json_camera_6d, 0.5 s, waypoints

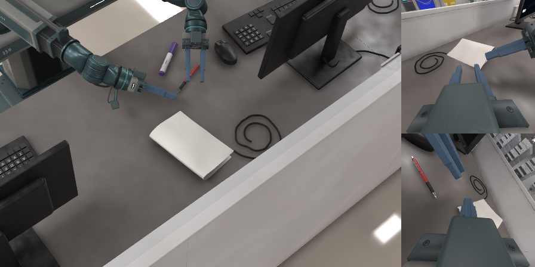R -84 -112 1907, 90 30 31, 19 35 -92, 0. L -17 -167 1933, -1 98 -21, -100 -2 -4, 30. Camera 1630, 4 -53 -84
{"right": {"position": [-0.084, -0.112, 1.907], "rotation": [0.383, -0.887, -0.259, 0.194, 0.351, -0.916], "gripper": 0.000}, "left": {"position": [-0.017, -0.167, 1.933], "rotation": [0.045, -0.213, -0.976, -0.999, -0.023, -0.042], "gripper": 0.030}}

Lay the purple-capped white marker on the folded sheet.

{"right": {"position": [-0.050, -0.205, 1.971], "rotation": [0.181, -0.866, -0.466, 0.593, 0.474, -0.650], "gripper": 0.050}, "left": {"position": [0.096, -0.266, 2.016], "rotation": [0.172, -0.180, -0.969, -0.944, 0.250, -0.214], "gripper": 0.030}}
